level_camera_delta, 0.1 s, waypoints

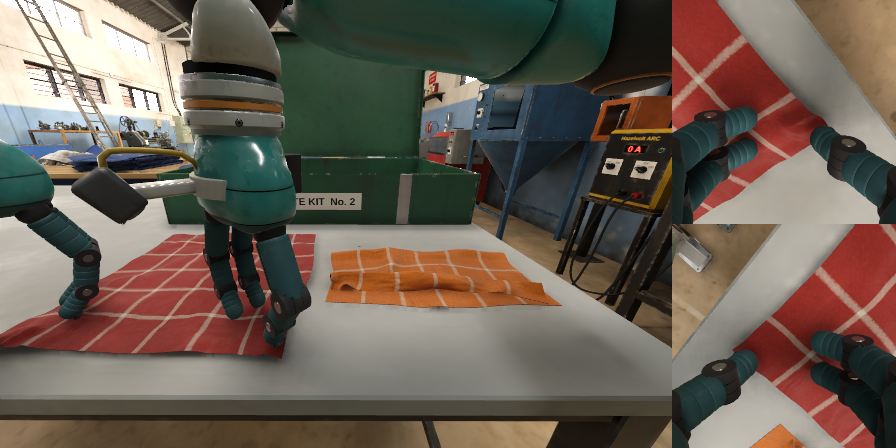R -68 145 173, -3 100 2, -71 -3 71, 34, tips 0 -26 145, 12 25 147, -12 25 147. L -274 145 174, 0 100 1, -70 1 -72, 34, tips 0 26 145, 12 -25 147, -12 -25 147. Base. Head 0 20. Camera 172, 0 34 94, 100 0 0

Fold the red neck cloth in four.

R499501500499500499499t500501500i500500500m500500500 L500500501499500501499t500500501i500501500m500499500 B501500500 E500500
